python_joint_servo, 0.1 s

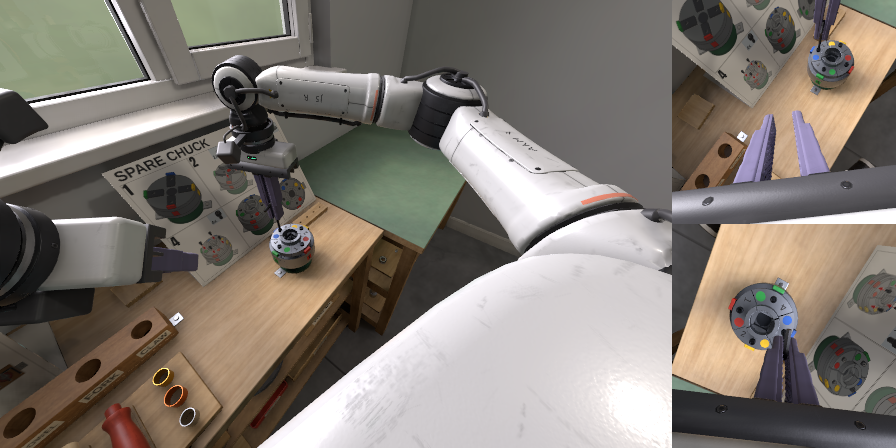R joints 95 28 -88 80 -87 96 -76, 530 -146 151, 1 -1 -100, 78 62 0, 5. L joints 86 29 -62 131 -107 100 64, 407 35 242, 47 -27 -84, -50 -87 0, 23. Torso joints 308. Base. Camera 137 -46 499, 58 -39 -71, -56 -83 0
right.servo_j([1.667, 0.486, -1.536, 1.405, -1.516, 1.668, -1.320])
right.gripper.move(0.005)
left.servo_j([1.494, 0.514, -1.074, 2.279, -1.872, 1.743, 1.117])
left.gripper.move(0.023)
torso.move(0.308)
base.move(0.000, 0.000, 0.000)

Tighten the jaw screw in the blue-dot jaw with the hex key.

right.servo_j([1.666, 0.480, -1.539, 1.393, -1.512, 1.672, -0.845])
right.gripper.move(0.000)
left.servo_j([1.494, 0.514, -1.076, 2.279, -1.873, 1.742, 1.116])
